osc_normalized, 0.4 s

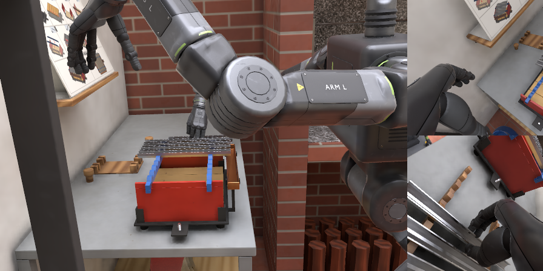R 451 -542 856, 21 -5 -98, 0 100 -5, 16, tips 14 29 124, 23 60 125, 7 60 125, -10 42 56, -22 42 51. L 562 155 1268, -11 -16 -98, -90 43 3, 96, tips 15 12 123, 21 -106 124, 4 -106 125, -13 -107 122, -28 -104 102. Base. Camera 351 899 1364, 5 -95 -31, -100 -4 -5

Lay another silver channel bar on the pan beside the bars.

[0.172, 0.217, 0.406, 0.000, 0.000, 0.000, 0.97, 0.000, 0.000, 0.000, 0.000, 0.000, 0.000, 0.000, 0.000, 0.000, 0.000, 0.000, 0.000, 0.000, 0.000, 0.000, -0.006, 0.006, 0.003, 0.000, 0.000, 0.000, -1.00, 0.000, 0.000, 0.000, 0.000, 0.000, 0.000, 0.000, 0.000, 0.000, 0.000, 0.000, 0.000, 0.000, 0.000, 0.000, 0.000, 0.000, 0.000]
